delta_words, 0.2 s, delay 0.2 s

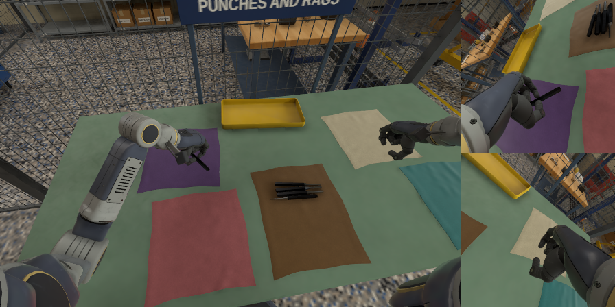R 477 492 395, -1 100 -1, -11 1 99, 13, tips 17 27 107, 17 67 107, 7 43 74, -10 41 66, -22 39 59. L -109 531 389, 0 100 0, -69 0 -72, 0, tips 18 -35 107, 19 -56 108, 6 -44 65, -10 -42 57, -22 -41 52. Base. Head 0 52. Camera 1454, 0 79 61, 100 0 0

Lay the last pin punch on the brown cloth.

R right 0 open 1t500500500i500500500m500500500r500500500l500500500 L right 70 up 2 near 18 ccw 11 close 1t500497498i501504498m500500500r500501500l501500500 B500500500
